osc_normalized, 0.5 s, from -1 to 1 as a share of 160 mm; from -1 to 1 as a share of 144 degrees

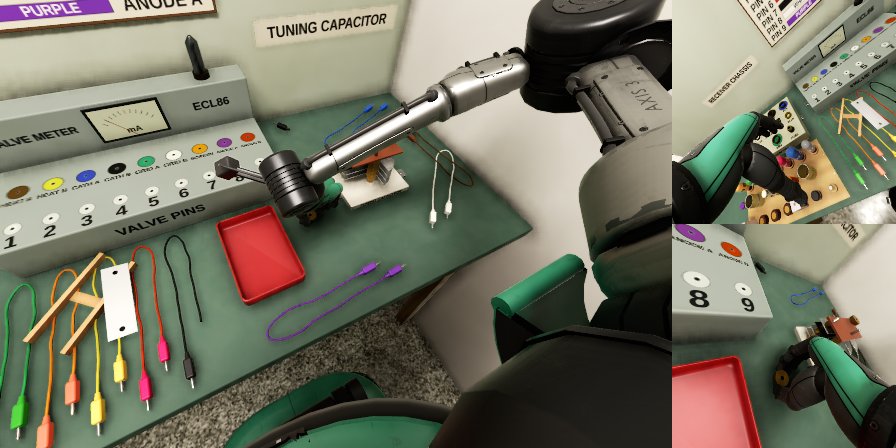R 442 -171 816, 0 0 -100, 70 -71 0, 18, tips 14 30 124, 24 63 125, 5 64 125, -10 42 56, -22 41 51. L 320 378 1071, 0 0 -100, -100 0 0, 96, tips 15 12 123, 21 -106 124, 4 -106 125, -13 -107 122, -28 -104 102. Base. Head -28 47. Camera 134 -37 1260, 49 -32 -81, -46 -89 7

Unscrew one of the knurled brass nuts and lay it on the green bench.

[0.000, 0.002, 0.000, 0.000, 0.000, 0.000, 0.47, -0.005, -0.092, 0.021, 0.008, 0.068, 0.015, 0.000, 0.063, 0.016, 0.000, 0.000, 0.000, 0.000, 0.000, 0.000, 0.000, 0.000, 0.000, 0.000, 0.000, 0.000, -1.00, 0.000, 0.000, 0.000, 0.000, 0.000, 0.000, 0.000, 0.000, 0.000, 0.000, 0.000, 0.000, 0.000, 0.000, 0.000, 0.000, 0.000, 0.000, 0.000, 0.000]
